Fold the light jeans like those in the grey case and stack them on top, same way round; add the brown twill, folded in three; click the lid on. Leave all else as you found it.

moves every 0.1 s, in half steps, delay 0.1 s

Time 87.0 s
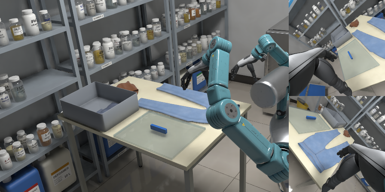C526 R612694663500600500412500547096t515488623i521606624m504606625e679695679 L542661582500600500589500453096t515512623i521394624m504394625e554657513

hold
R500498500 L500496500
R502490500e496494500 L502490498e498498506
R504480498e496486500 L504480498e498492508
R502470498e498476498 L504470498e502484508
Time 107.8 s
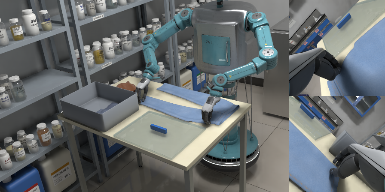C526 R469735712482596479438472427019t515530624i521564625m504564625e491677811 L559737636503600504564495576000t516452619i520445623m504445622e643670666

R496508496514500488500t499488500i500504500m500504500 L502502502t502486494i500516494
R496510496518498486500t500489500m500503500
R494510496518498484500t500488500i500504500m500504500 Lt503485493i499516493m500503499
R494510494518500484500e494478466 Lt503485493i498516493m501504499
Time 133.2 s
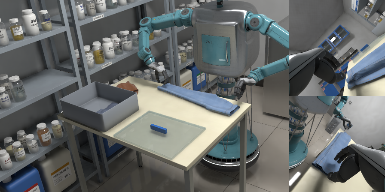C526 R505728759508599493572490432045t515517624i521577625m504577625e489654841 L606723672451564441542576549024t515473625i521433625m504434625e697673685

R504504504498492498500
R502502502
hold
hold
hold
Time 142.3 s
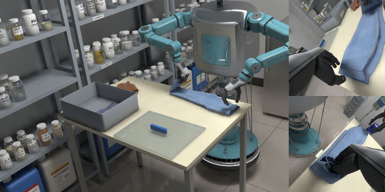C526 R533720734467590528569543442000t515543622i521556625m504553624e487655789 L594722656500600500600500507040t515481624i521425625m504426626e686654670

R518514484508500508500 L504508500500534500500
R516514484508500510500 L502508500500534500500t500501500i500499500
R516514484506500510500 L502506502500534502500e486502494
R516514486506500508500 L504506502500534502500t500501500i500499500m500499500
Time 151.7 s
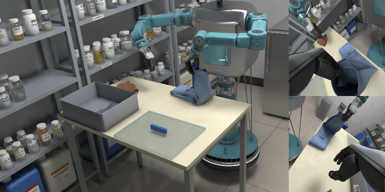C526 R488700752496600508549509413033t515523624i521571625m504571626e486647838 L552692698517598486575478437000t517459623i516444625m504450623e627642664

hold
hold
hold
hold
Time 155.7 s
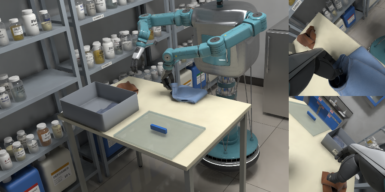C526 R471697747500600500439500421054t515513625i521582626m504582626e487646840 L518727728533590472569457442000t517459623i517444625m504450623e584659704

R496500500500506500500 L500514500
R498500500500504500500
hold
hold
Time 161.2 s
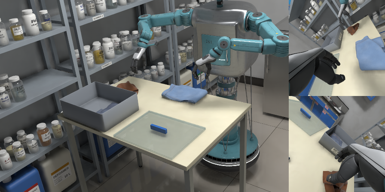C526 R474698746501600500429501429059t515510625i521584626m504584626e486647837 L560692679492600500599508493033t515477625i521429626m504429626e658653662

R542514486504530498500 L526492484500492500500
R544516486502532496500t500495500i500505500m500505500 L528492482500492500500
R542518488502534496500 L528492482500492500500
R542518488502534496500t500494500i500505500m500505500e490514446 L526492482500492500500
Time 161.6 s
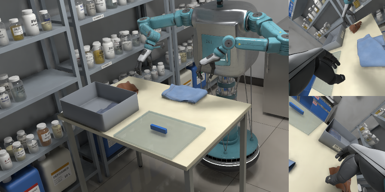C526 R482702744504600502415504447069t515505625i521589626m504589626e484651828 L565690675491600500600509499033t515477625i521429626m504429626e665652663

R542518486502532496500 L526492482500492500500
R540518486502532496500t500496500i500504500m501504500 L528492480500492500500
R540518488502532496500t500496500i500503500m501504500 L528492480500492500500
R540520490502532496500 L528492482500492500500
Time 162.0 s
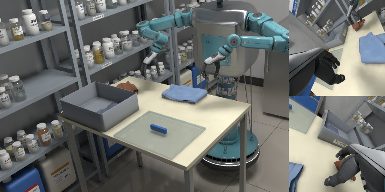C526 R490705741506600502406507466077t515501625i521593626m504593626e483653819 L570689672491600499600509504033t515477625i521429626m504429626e669651663

R538522488502532496500 L526492482500492500500
R538522488502532496500 L526492482500492500500
R538522490502534494500e506512446 L528494482500492500500
R538522490500534494500e506502448 L528492482500492500500
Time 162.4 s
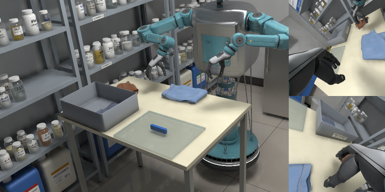C526 R499710739510600501401510489082t515498625i522594626m505595626e484659807 L576687668491600499599509510033t515477625i521429626m504429626e676649665

R536522488500532496500e506496450 L528492482500492500500
R536524490500532496500e510500452 L526492482500492500500
R536524492500532494500e510502456 L526492482500492500500
R534526492498532494500e512504458 L526492482500492500500
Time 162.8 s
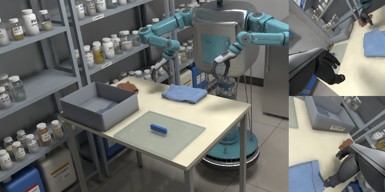C526 R506714737513599498402513513082t515498625i522594626m505595626e486659797 L582685664491600498598509516033t515477625i521429626m504429626e682647667

R534526490498532494500e512502460 L528492482500492498500
R534526490498532496500e512502462 L528492482500492498500
R532528492498532496500e512500464 L526492482500492500500
R528526494498528496500e510498470 L522494484500492500500
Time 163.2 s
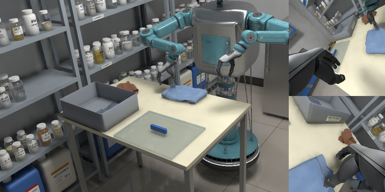C526 R515721735516598493409518538082t515498625i522594626m505595626e489659786 L589683660492600498597509522033t515477625i521429626m504429626e688645671

R522518494500522496500 L518494488500494500500
R514512496500514496500 L512496492
R508508498500508498500 L506498494500498500500
hold
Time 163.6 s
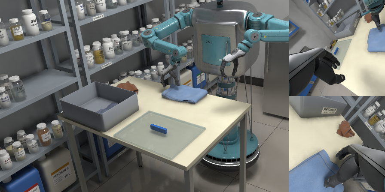C526 R518724734517598491415520549082t515498625i522594626m505595626e491661783 L591683658492600498596509525033t515477625i521429626m504429626e690645672

L502500498
hold
hold
hold
R500504500
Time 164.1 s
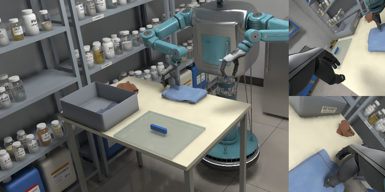C526 R518724734517598491415520549082t515498625i522594626m505595626e491661783 L592682658492600498596509526033t515477625i521429626m504429626e691645672

R500508500
R500514500
R498518502
R498522502500500502500
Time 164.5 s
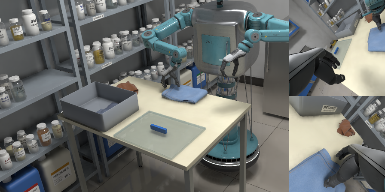C526 R518727734517598491415520549082t515498625i522594626m505595626e491662783 L592683658492600498596509525033t515477625i521429626m504429626e691645672

R498526502
R500528500
R500526500
R500522502500500502500
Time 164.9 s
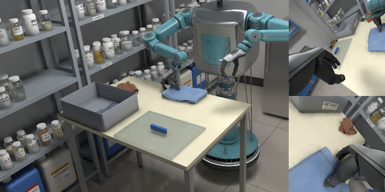C526 R518732734516598491415519549082t515498625i522594626m505595626e492665783 L592683658492600498596509525033t515477625i521429626m504429626e691645672

R500520502
R500516500
R498512500t500501500
Rt500501499
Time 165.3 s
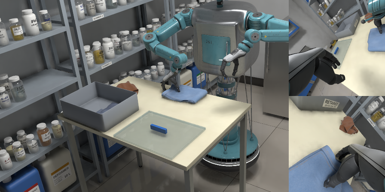C526 R518735735515598491415518549082t515498625i522594626m504595625e493666783 L592682658492600497596509525033t515477625i521429626m504429626e691645672

Ri500499500m500499500 L498500500
R502508498t500501500
Rt501509501i499494500m500495500
R504508498498500496500t501518501i499488500m500492500
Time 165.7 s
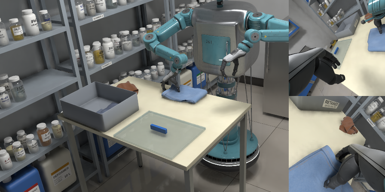C526 R518735735515599491415517549081t515498624i521594625m504594625e493666783 L592682658492600497596509525033t515477625i521429626m504429626e690645672

R506506496t501519501i500487501m500492500
R506506498498500494500t501526499i500481500m500490500
R504506498t501520498i500485499m500491499
R504506498498500496500i500489498m500491499
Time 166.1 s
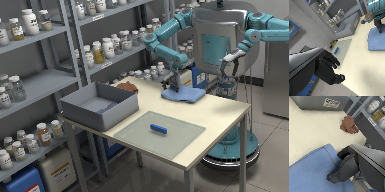C526 R519735734517598490415520549046t515518625i521576626m504582625e493667783 L592682658492600498596509525033t515477625i521429626m504429626e691645672

R504506500498500496500i500493499m500492500
R502506500t501503499i500499500m500497500
R502504500500500498500t500497500i500503501m500500501e500496498
R504504498500500496500t499491501i500509501m500506501e500496498
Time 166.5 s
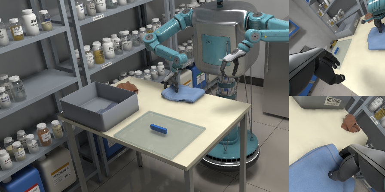C526 R520735733519597489416522549038t516521624i521573625m504576625e493667784 L592682658492600497596509525033t515477625i521429626m504429626e691645672

R504504498498500496500t499494501i500505501m500502501
R504504498498500496500t500493500i500506500m500502500
R504506498498500496500t500498500i501503500m500498500
R506506498498500496500
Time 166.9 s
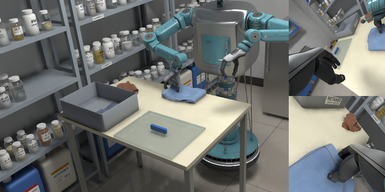C526 R520735733522597487416525548049t515515624i521578625m504579625e492666784 L592682658492600497596509525033t515477625i521429626m504429626e691644672

R506506498498500494500t500503500i501498500m500497500
R508508496498500494500t500505500m500499500
R508508496496500492500t501514498i500491499m500496499
R508508496496500492500t502524495i499485498m500493498
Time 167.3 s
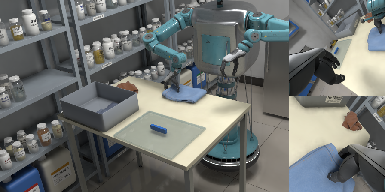C526 R521735732524596485417529548041t515520624i521575625m504576625e492666785 L592682658492600497596509525033t515477625i521429626m504429626e691644672

R506506498496498492500t502529492i499481496m500490498
R504504498496498492500t502525492i499483496m500490498
R502504500496500492500t502519494i500487497m500491499
R504504498496500492500t501514496i500490498
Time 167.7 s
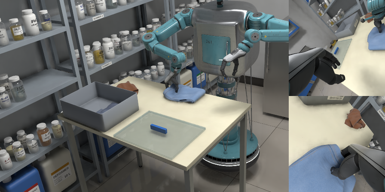C526 R522735732529594483418534547015t516535621i521564623m504567623e492667786 L592682658492600498596509525033t515477625i521429626m504429626e691644672

R504504498496500490500t501513496
R504504498494500490500m500495499
R504506498494500488500t501515495i499488497m500494499
R504506498492500488500t501520492i499485495m500492498
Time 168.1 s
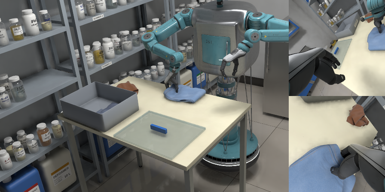C526 R523735731535591479421541546014t517535622i521563624m504565623e491667789 L592682658492600498596509525033t515477625i521429626m504429626e691644672

R504504498492500488500t501522491i499484495
R504504498494500490500t502523491m501493498
R504504498496500492500i500485495
R502504500
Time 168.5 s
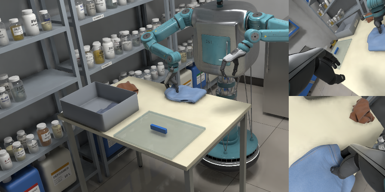C526 R524735731543587475425549544011t517535623i520561624m504561623e489667794 L592682658492600497596509525033t515477625i521429626m504429626e691644672

Rt501524490i500484494m500493498
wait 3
Rt501525490
Rm500493498
Ri499484494
Ri499483494
hold
Rt501526489
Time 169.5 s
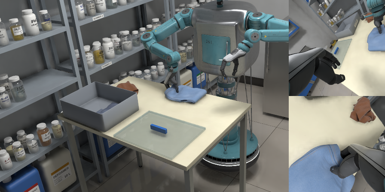C526 R524735731543587474425550543010t517535623i519560624m504560624e489667794 L592682658492600497596509525033t515477625i521429626m504429626e691644672

Rm501493498
hold
R502500498502500500500i501482493
R504494498502500502500
R504486496502500504500m500492497
R504478494504500506500t501527489
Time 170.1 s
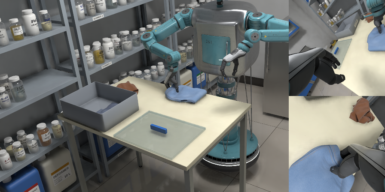C526 R524734731542587475425549544009t517535623i522559624m504560624e489667794 L592682658492600498596509525033t515477625i521429626m504429626e691644672

R506468494504500506500e500480478
R506464492504500506500
R508462490504500508500t501527488m501492497
R508464490506500508500i497482493
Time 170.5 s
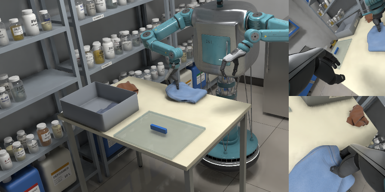C526 R525728729538590478423544545008t518536624i523559624m504559624e490664790 L592682658492600497596509525033t515477625i521429626m504429626e691644672

R510464488506498508500
R512466488504500506500
R514468486504500506500
R514472488504500506500
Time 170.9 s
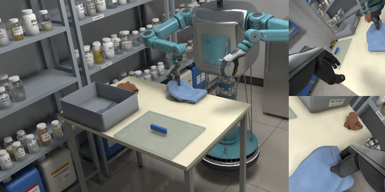C526 R527721727533592481420538547008t517536623i519560625m504559624e491661783 L592682658492600498596509525033t515477625i521429626m504429626e691644672

R512476488504500506500
R508484492
R506490494
R502494496500500502500
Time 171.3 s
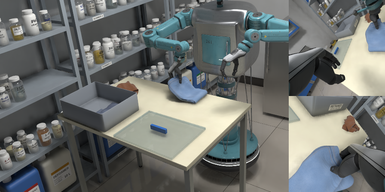C526 R529717725530594483419535547008t517536623i519560625m504559624e493659778 L592682658492600498596509525033t515477625i521429626m504429626e691644672

hold
R500500500
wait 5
R502496498
R506490494502500502500
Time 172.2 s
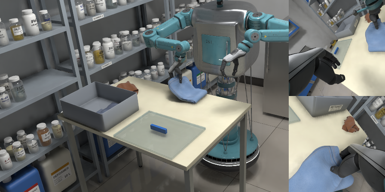C526 R530716725529594483419534547008t517536623i519560625m504559624e493659777 L592682658492600498596509525033t515477625i521429626m504429626e691644672

R512482488504500504500e508476472
R518476482504498506500e512458462
R520466476504496510500i501481492m500492496e520448452
R522458472506496510500e526442448
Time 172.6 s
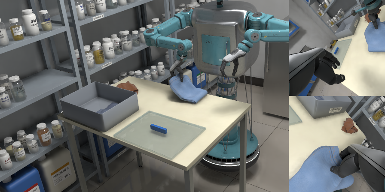C526 R532713722527595485418531548008t517536623i519560625m504559624e495654772 L592682658492600498596509525033t515477625i521429626m504429626e691645672

R520452472508494510500e530438450
R514448472506492512500t501527488e530436458
R506446476506490512500e528434468
R500444478506490510500e526432476
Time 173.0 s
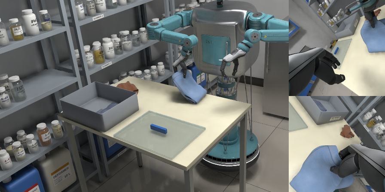C526 R536702716518598490413521544008t518536623i523559625m504559624e503638761 L592682658492600497596509525033t515477625i521429626m504429626e691644672

R496444480504488508500e524430484
R494444478504486508500e522434490
R492446478504482508500e524438492
R488448476502482508500e522440496
